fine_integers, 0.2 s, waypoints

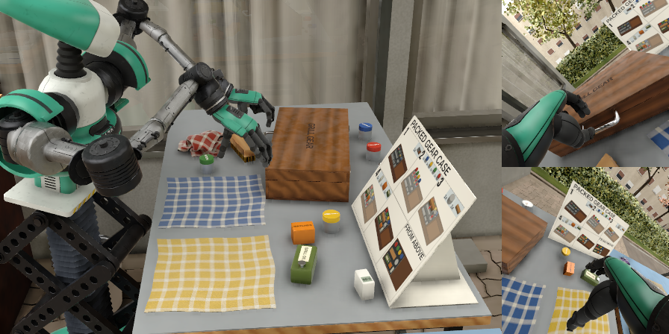R 482 7 1045, 0 0 -100, 100 0 0, 96, tips 15 -12 123, 21 106 124, 4 106 125, -13 107 122, -28 104 102. L 414 406 949, 35 9 -93, -90 -23 -37, 26, tips 15 -28 125, 22 -68 124, 7 -70 125, -10 -41 63, -22 -39 57. Base. Camera 884 -1258 1702, -26 85 -46, 96 28 -3
48243,657,104502,-22214,-22215,6,9600,1493,-1203,12307,2112,10563,12425,394,10632,12533,-1255,10667,12163,-2816,10435,10224,41358,40639,94950,-22343,17367,-3331,2581,1523,-2826,12458,2242,-6823,12413,662,-6992,12481,-1005,-4060,6258,-2189,-3935,5676,0,0,0

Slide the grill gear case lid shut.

48269,644,104495,-22210,-22210,7,9600,1492,-1200,12307,2113,10562,12425,393,10631,12533,-1256,10666,12164,-2816,10434,10224,42629,42343,97413,-23590,16954,-2455,3755,1522,-2140,12456,2346,-7279,12568,668,-7413,12464,-1005,-4062,6453,-2094,-3964,5859,16,28,-9
